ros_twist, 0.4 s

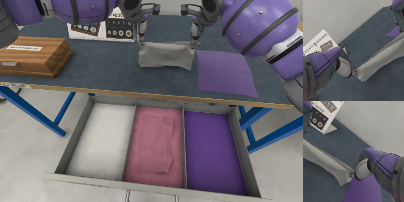R 687 -105 965, 1 -1 -100, 100 1 1, 0, tips 15 36 125, 18 51 126, 2 49 126, -12 47 122. L 688 97 964, 1 1 -100, -100 6 -1, 0, tips 16 -40 125, 16 -55 126, 4 -53 126, -13 -47 122. Base. Head 6 54. Camera 167 7 1278, 58 6 -81, 10 -99 0

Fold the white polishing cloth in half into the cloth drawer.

right_twist: {linear: {x: -0.026, y: 0.003, z: 0.082}, angular: {x: 0.02, y: 0.02, z: 0.00}}
right_gripper: {position: 0.000}
right_thumb: {thumb_x: 0.000, thumb_y: 0.000, thumb_z: 0.000}
right_index: {index_x: 0.000, index_y: 0.000, index_z: 0.000}
right_middle: {middle_x: 0.000, middle_y: 0.000, middle_z: 0.000}
right_ring: {ring_x: 0.000, ring_y: 0.000, ring_z: 0.000}
left_twist: {linear: {x: -0.024, y: -0.001, z: 0.081}, angular: {x: 0.00, y: 0.01, z: 0.00}}
left_gripper: {position: 0.000}
left_thumb: {thumb_x: 0.000, thumb_y: 0.000, thumb_z: 0.000}
left_index: {index_x: 0.000, index_y: 0.000, index_z: 0.000}
left_middle: {middle_x: 0.000, middle_y: 0.000, middle_z: 0.000}
left_ring: {ring_x: 0.000, ring_y: 0.000, ring_z: 0.000}
cmd_vel: {linear: {x: 0.000, y: 0.000}, angular: {z: 0.000}}
head: {pan: 0.00, tilt: 0.00}
